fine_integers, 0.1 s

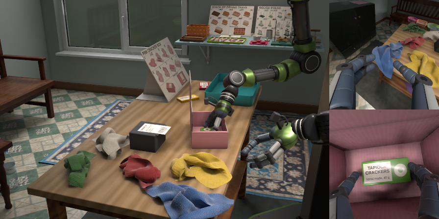R 412 -195 806, 40 -20 -89, -44 -90 0, 113, tips 0 -66 145, 12 60 147, -12 69 145. L 537 265 949, 84 -22 -50, -26 -97 0, 40, tips 0 29 146, 12 -28 146, -12 -28 147. Base. Camera 1105 1035 1466, -35 -86 -37, -92 38 -2
41186,-19519,80627,28792,-6714,6857,11319,0,-6579,14539,1151,5992,14723,-1151,6909,14492,53724,26522,94877,25906,-3420,14999,3965,0,2905,14551,1152,-2750,14630,-1151,-2791,14654,0,0,0

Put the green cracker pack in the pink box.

41182,-19555,80519,28826,-6716,6821,12610,0,-7214,14541,1152,7618,14508,-1152,7228,14543,53730,26486,94876,25908,-3423,15000,3993,0,2835,14555,1152,-2759,14586,-1152,-2739,14611,-7,19,2
